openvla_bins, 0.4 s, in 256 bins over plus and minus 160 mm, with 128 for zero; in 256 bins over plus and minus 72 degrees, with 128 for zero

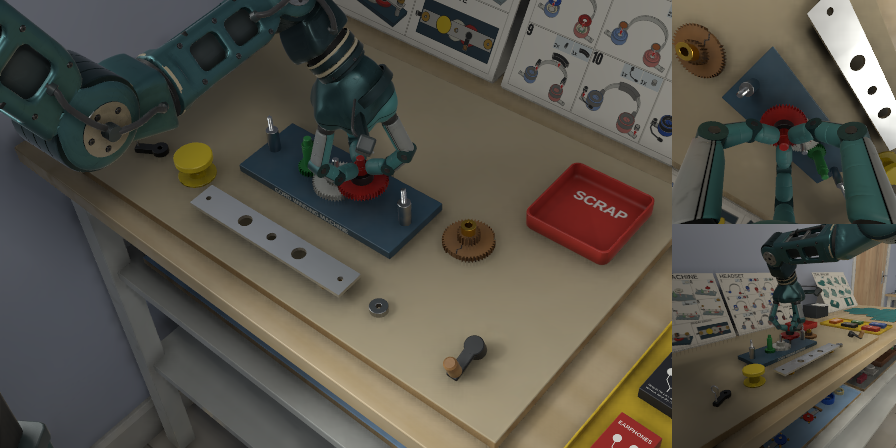R 30 -63 1187, 10 68 73, -92 -21 32, 11, tips 0 -15 136, 12 7 136, -11 6 136. Base. Camera 894, -9 -68 -72

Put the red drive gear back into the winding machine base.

129 136 136 128 128 128 0 128 128 128 128 128 128 128 128 128 128 128 128
